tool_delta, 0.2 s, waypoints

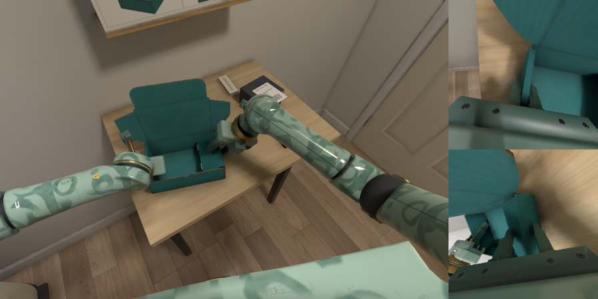R -22 532 367, -53 84 11, 84 51 18, 40. L -225 572 339, -14 81 56, 98 3 21, 10. Base. Head -10 55. Camera 595, 0 82 57, 100 0 0

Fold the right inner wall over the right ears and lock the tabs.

R501500507484508497499 L494500510501503501499 B500500500 E500500
